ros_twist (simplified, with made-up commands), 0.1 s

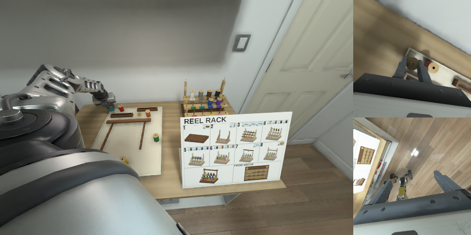R 387 -314 264, 0 0 -100, 0 -100 0, 110. L 300 800 61, 21 37 -91, 86 -51 0, 28. Base. Head 40 43. Camera 104 54 549, 56 47 -68, 64 -77 0

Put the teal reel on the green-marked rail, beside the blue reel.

right_twist: {linear: {x: 0.000, y: 0.000, z: 0.000}, angular: {x: 0.00, y: 0.00, z: 0.00}}
right_gripper: {position: 0.110}
left_twist: {linear: {x: 0.052, y: -0.071, z: 0.161}, angular: {x: -0.02, y: 0.04, z: -0.04}}
left_gripper: {position: 0.000}
cmd_vel: {linear: {x: 0.000, y: 0.000}, angular: {z: 0.00}}
head: {pan: 0.00, tilt: 0.00}
